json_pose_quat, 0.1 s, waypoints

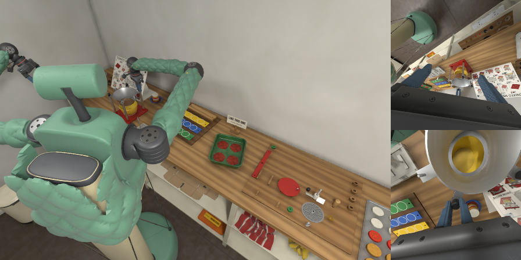R 798 145 221, 0 0 -100, 62 79 0, 18. L 519 640 423, 12 -41 -90, 96 29 0, 110. Base. Camera -454 -516 1098, 70 13 -70, 17 -99 -1
{"right": {"position": [0.798, 0.145, 0.221], "rotation": [0.000, 0.325, 0.946, 0.000], "gripper": 0.018}, "left": {"position": [0.519, 0.640, 0.423], "rotation": [0.174, 0.583, 0.782, -0.131], "gripper": 0.110}, "base": [0.000, 0.000, 0.000]}

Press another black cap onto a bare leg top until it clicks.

{"right": {"position": [0.798, 0.145, 0.217], "rotation": [0.000, 0.325, 0.946, -0.001], "gripper": 0.000}, "left": {"position": [0.520, 0.640, 0.423], "rotation": [0.174, 0.583, 0.783, -0.131]}, "base": [0.000, 0.000, 0.001]}
